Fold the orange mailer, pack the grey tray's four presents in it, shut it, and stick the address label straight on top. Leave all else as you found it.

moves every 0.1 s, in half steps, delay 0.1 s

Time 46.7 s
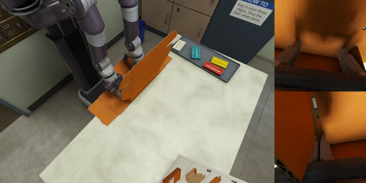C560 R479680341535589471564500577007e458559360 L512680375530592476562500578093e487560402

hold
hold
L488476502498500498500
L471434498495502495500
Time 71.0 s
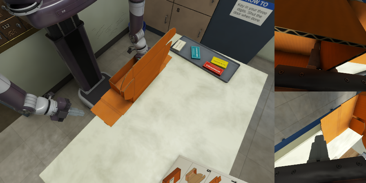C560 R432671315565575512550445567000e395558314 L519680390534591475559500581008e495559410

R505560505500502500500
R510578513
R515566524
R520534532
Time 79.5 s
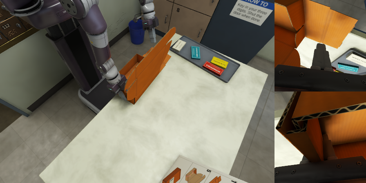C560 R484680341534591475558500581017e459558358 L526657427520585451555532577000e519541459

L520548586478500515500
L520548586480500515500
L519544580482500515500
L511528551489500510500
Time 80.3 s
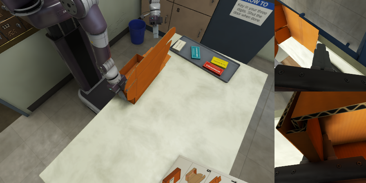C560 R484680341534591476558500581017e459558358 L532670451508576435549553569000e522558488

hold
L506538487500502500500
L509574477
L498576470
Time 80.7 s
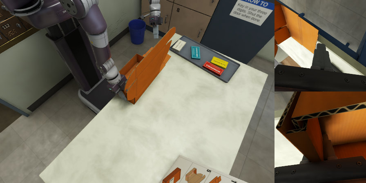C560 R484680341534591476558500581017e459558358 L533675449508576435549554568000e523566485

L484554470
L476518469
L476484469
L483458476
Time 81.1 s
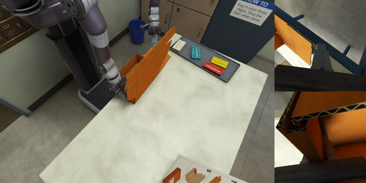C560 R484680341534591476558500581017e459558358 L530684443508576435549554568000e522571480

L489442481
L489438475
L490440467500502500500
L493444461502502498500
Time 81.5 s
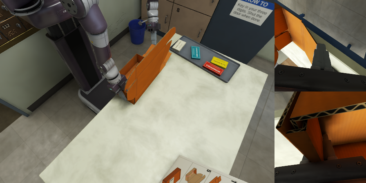C560 R484680341534591475558501581017e459558358 L528672440509576436549552569000e523558476

L496446458504502497500
L496448454506500497500
L498450452506500497500
L495454448503500496500
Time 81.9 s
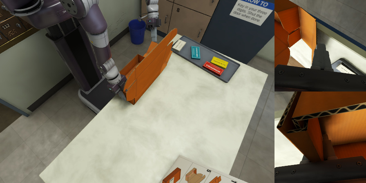C560 R484680340533591474561500580017e459558359 L527660432510579439551548571000e522545466

R504510499 L495458446503500496500
L492468443505500495500
L492478441507500495500
L489488437507500495500
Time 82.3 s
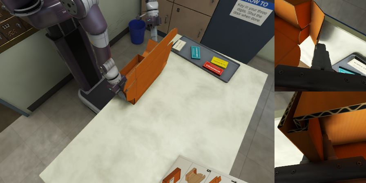C560 R484680340533591475560500580017e459558359 L526653420513581443553543573000e518537452

L489494437507500495500
L491504435509502493500
L493510434509502493500
L493516436509500493500
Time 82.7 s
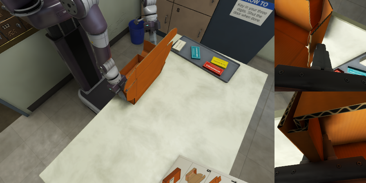C560 R484680341534591475559500581017e459558358 L524652407517584448555536575000e512536436

L496514442509498493500
L497494460509500493500
L497472480509500493500
L496466488509500493500
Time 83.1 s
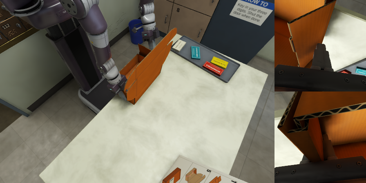C560 R484680341534591475559500581017e459558358 L523653397521586454556528578000e506533427

L492472487509500493500
L487484480511500492500
L484496472513500490527
L484510472517500488500
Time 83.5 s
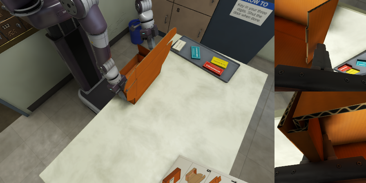C560 R484680341534591476559500581017e459558358 L521648394526588461557519580000e498529421

L485522478518500487540
L490532487517500488533
L497538496515500490532
L502542502509500493500
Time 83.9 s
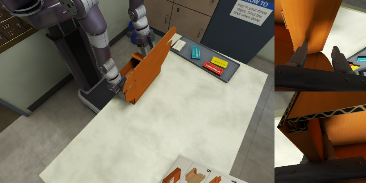C560 R484680341534591476559500581017e459558358 L518653390534590471558504581074e493534413

L503540504
L501524504502500500500
L501508504
hold
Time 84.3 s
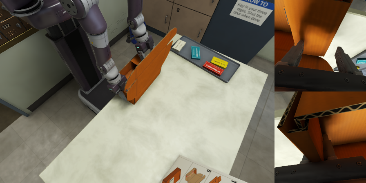C560 R484680341534591476559500581017e459558358 L519659390536590474558500581078e493540412

hold
L495514495500502500500
L495528491500502500495
L497534490
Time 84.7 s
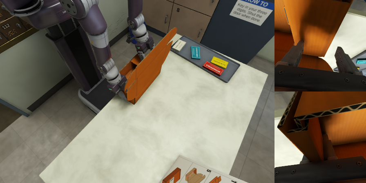C560 R484680341534591476559500581017e459558358 L518662389535590474559500581078e493543411

L501532494500502500490
L506532497
L508534501500500498489
L510534503
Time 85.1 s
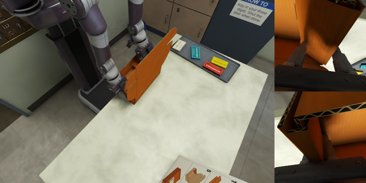C560 R484680341534591476559500581017e459558358 L519669388535590473560501580053e494550410

L509534505502500500491
L507534505
L505532507500500500483
L505520509
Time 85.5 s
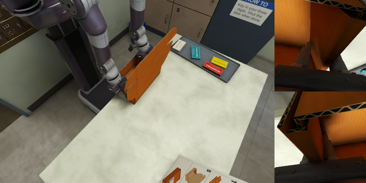C560 R484680341534591476559500581017e459558358 L521676389535590474559500580036e496556411

L506516511502500500490
L508518515504500499490
L508516513504500497490
L505514509505498495490
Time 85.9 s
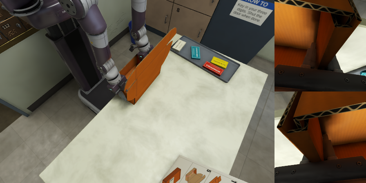C560 R484680340534591476559500581017e459558358 L522677391535590473560501580019e497557412

L503516508507500495503
L505518509508500497500
L509514507503500496500
L509514507
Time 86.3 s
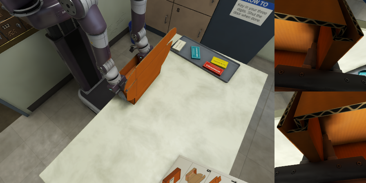C560 R484680340534591476559500581017e459558358 L523679392537590477559496580021e496559411

L509514505500500498494
L506514503498500500500
L504514501494500501489
L504514499494500501500
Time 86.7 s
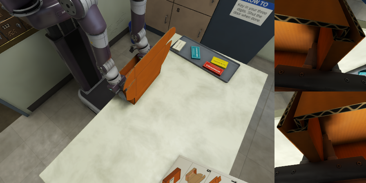C560 R484680340534591476559500581017e459558358 L522679392536590477559497580017e497559412

L504514499494500501500
L504512499
hold
hold
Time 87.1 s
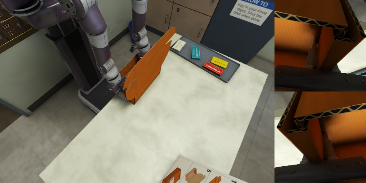C560 R484680340534591476559500581017e459558358 L522679392535590474559500581016e497559412

R502502500 L504504499
R502492500 L504496499
R502484500 L504486499
R500478502 L500480502
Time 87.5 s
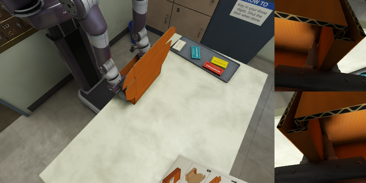C560 R485679340535590475559500581017e459557359 L523678391535590474559500581016e497558413

R496482503 L497482504
L498492502
hold
hold
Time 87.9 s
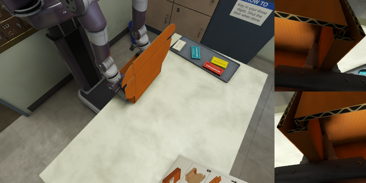C560 R485677340535590474559500581017e459556359 L523676391536590473559500581016e497556413

hold
B506504499
L498498502 B515510496
B526518492
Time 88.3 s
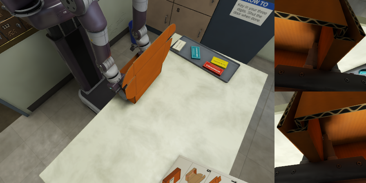C560 R487677340536590474559500581017e462556358 L525675391536589473560500580016e500556412

B536524490
B545529488
B550533487
B554535485
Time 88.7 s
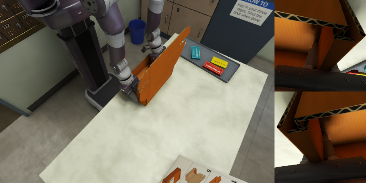C560 R506677335534590473562500579017e480556355 L545676385535590472562500578016e521556407

B554535485
B552534486
B547532487
B541527489
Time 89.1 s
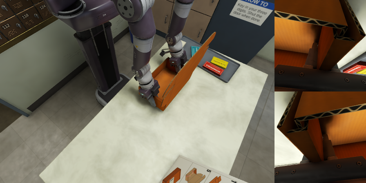C560 R528677329533590472565500576017e503555350 L570676377533590471566501576016e546556400

B532521491
B522514494
R492496501500500498500 B510507497
R492496501
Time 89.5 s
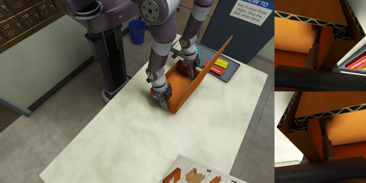C560 R538677326532590471567500575017e513555347 L581676373532590470567501574016e557555397

hold
hold
hold
hold
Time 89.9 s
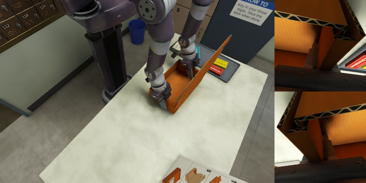C560 R537677327533590471567500574017e513556347 L580676374533590470567500574016e557556397

hold
hold
hold
R498504502500500500500 L498504502500500500500
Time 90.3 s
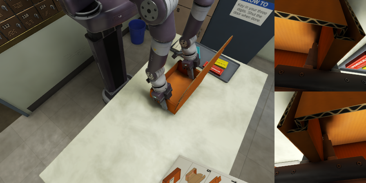C560 R537677326533590471567500575017e513556347 L580676373533590470567500574016e557556397

R498510500 L500510500
R500514500 L500514500
R500512500 L498512500
R498506502 L498506502
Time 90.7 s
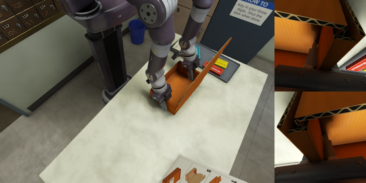C560 R537680326532591472567500575017e513558347 L580679373532590471567500574016e557558397

hold
hold
L498498500500500500500
hold
hold
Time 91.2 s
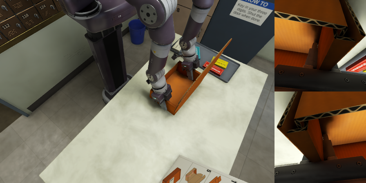C560 R537680326531591472567500574017e513558347 L580679373532590471567500574016e557558397

hold
L498498500500500500518
hold
hold
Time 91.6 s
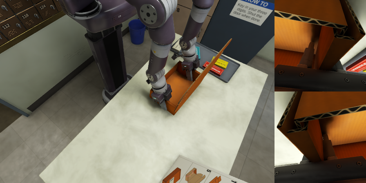C560 R537680326531591472567500574017e513558347 L580678373531590471567501574034e557558397

L500500502
L498484502498500498500
L496448503497500496500
L495416505
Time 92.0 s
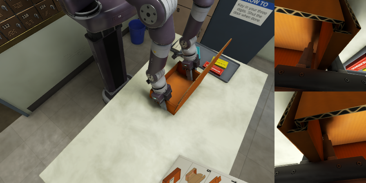C560 R537680326531591472567500574017e513558347 L580674373532590470567501574034e557554397

L495400507
L496410515500504500507
L502436528502514500500
L506462544502524500515
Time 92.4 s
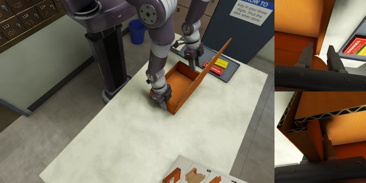C560 R537680326532591472567500574017e513558347 L579656377532590469571500571041e557536401

L508480557502530502500
L509490563502532502510
L509496567504534501500
L511500567504534499506
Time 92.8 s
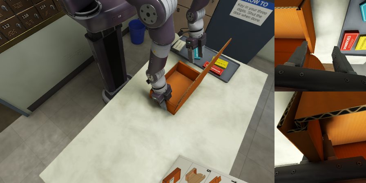C560 R537680326531591472567500575017e513558347 L582653390523590464585499552061e566532413

L513506565502534500500
L514512563502534502500
L518518562504534501500
L520522560504534499500
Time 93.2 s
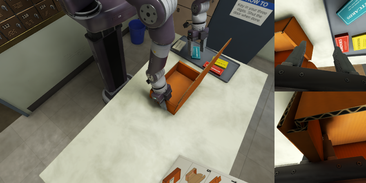C560 R537680326531591472567500575017e513558347 L585656403513591461596499529067e576535427

L522526560502534500500
L522530558502532502500
L524532559504532501500
L522532558504534499500
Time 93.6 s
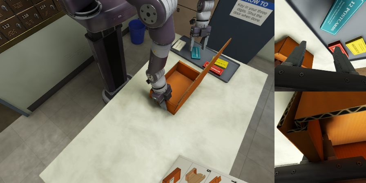C560 R537680327531591472567500575017e513558347 L591663416502592461600499504067e585541440

L524532557504534499500
L519528550504528499500
L510514529502516500500
L501502508
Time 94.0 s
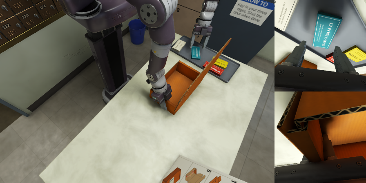C560 R537680327531591472566500575017e513558347 L595668426495593463599499485067e590546449

hold
hold
hold
hold
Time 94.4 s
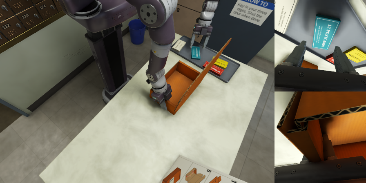C560 R537680327531591472567500575017e513558347 L595668426495593463599499485067e590546449

L496496501
L494496501
hold
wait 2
L502518502
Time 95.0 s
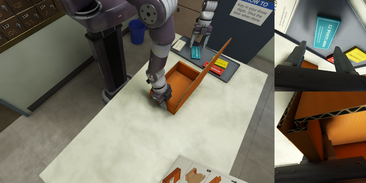C560 R537680327531591472567500575017e513558347 L595668426495593463599499485067e590546449

L506540503
L504548503
L500542502
L498526500
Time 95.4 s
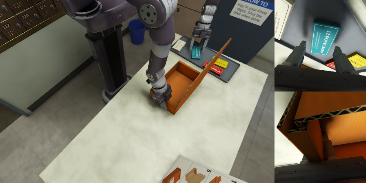C560 R537680327531591472567500575017e513558347 L596676427494593463599500485067e591555449

L498510498
L498502500
hold
hold
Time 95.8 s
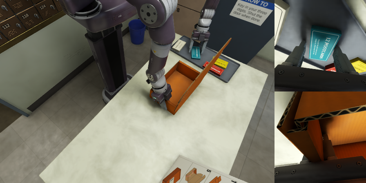C560 R537680327531591472567500575017e513558347 L596679427495593463599499485067e591557449

L498498498500502500484
hold
hold
hold
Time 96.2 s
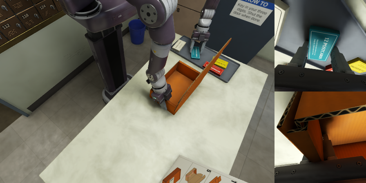C560 R537680327531591472567500575017e513558347 L596679426494593463599500484054e591557449

L496494501
L496474501500500498497
L498452500500500498497
L500442500500500500497
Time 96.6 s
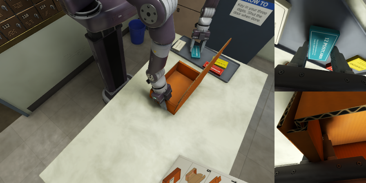C560 R537680327531591472567500575017e513558347 L596674427495593463599499484054e591552449

L498446498500500502497
L496466499500500500497
L498486498500500500497
L498498500500500500497
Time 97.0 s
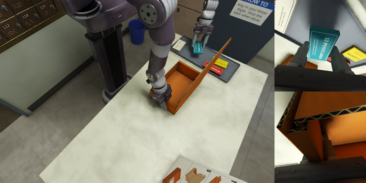C560 R537680327531591472567500575017e513558347 L596667426495593464599499484054e590545449

L498498500500500500497
L496494499500498500497
L492478487500486500497
L484460472500474500500
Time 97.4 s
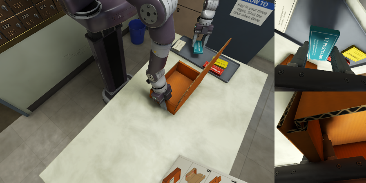C560 R537680327531591472567500575017e513558347 L596665426497593463599499488054e590543448

L473456449500468500500
L462460428498470500500
L457464417498470500500
L454468413498470500500
